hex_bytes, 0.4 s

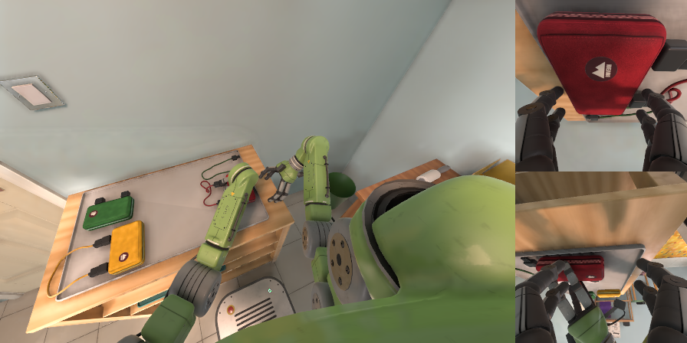R 47 617 394, -62 76 -19, 30 0 -95, 103, tips 18 -60 146, 18 59 146, -18 59 146, -18 -59 146. L -87 647 447, -17 84 52, -95 0 -31, 115, tips 18 67 148, 18 -64 149, -18 -65 149, -18 65 149. Base. Head -22 52. Camera 704, 0 79 62, 100 0 0

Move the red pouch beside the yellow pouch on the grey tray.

8008008008008008002ED8008008008008008008008008008008008008638008A480080080006C8008207ED8007CA7EC8007D77EA80082D7EC800800800800800
